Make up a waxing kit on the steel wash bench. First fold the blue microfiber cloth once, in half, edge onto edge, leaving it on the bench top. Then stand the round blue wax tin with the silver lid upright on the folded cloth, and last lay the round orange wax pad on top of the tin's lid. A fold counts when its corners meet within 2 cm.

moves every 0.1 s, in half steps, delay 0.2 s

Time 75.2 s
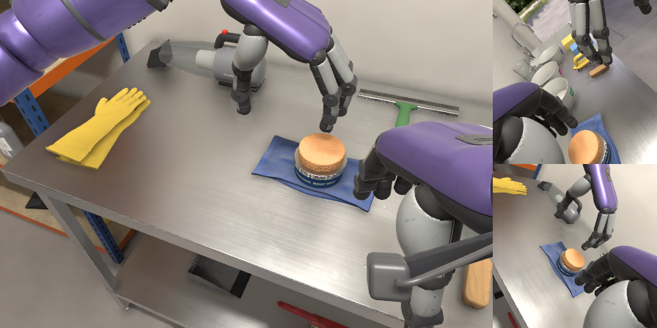C547 R540604307500600500498500600168t526481716i537682718m507683720r478684713l451681680e628591214 L512609385501600502405500532135t526499718i537338719m507337719r478336713l452335688e380576348

L480494499
hold
L500500497
hold
hold
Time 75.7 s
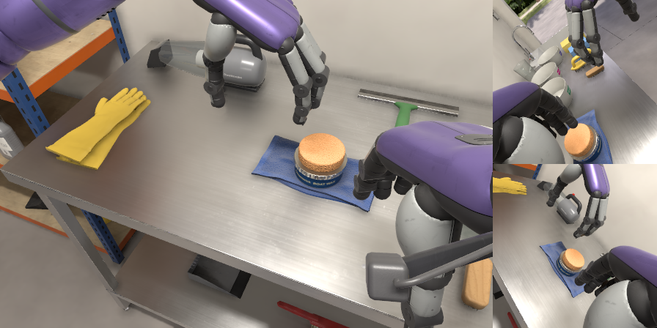C547 R540604307500600500498500600168t526481716i537682718m507683720r478684713l451681680e628591215 L502606386501600500405500532135t526499718i537338719m507337719r478336713l452336688e373576349

hold
hold
hold
hold
hold
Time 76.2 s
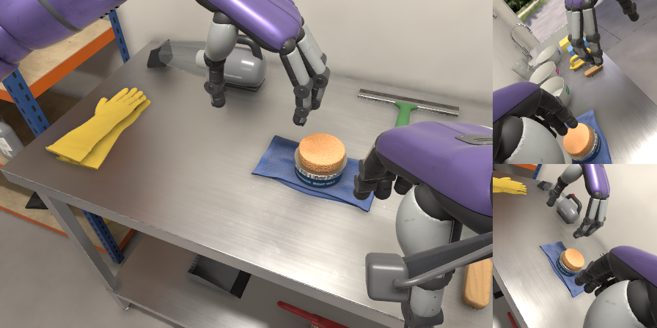C547 R540604307500600500498500600168t526481716i537682718m507683720r478684713l451681680e628591215 L502606386499600500405499532135t526499718i537338719m507337719r478336713l452336688e374575349

hold
hold
hold
hold
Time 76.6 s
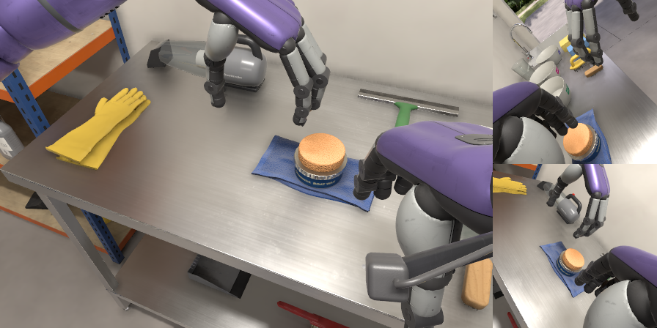C547 R540604307500600500498500600168t526481716i537682718m507683720r478684713l451681680e628591215 L502606386499600500405499532135t526499718i537338719m507337719r478336713l452336688e374575349

hold
hold
hold
hold
hold
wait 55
done
